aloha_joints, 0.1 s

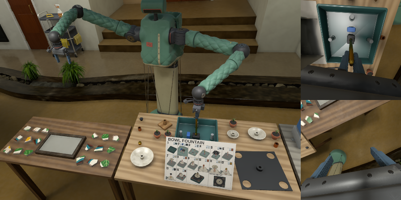R joints -23 119 23 99 116 -83 19, 700 -576 542, 0 0 -100, 0 -100 0, 110. L joints 92 72 -104 102 -92 78 -60, 725 529 245, 0 1 -100, -100 1 0, 13. Torso joints 811. Base. Camera 1815 702 1263, -71 -34 -62, -37 92 -9
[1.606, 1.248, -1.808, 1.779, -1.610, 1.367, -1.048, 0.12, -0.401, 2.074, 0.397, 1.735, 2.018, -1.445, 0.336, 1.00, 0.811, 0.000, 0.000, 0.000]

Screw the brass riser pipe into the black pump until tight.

[1.597, 1.251, -1.798, 1.781, -1.611, 1.359, -1.538, 0.06, -0.401, 2.074, 0.397, 1.735, 2.018, -1.445, 0.336, 1.00, 0.812, 0.000, 0.000, 0.000]
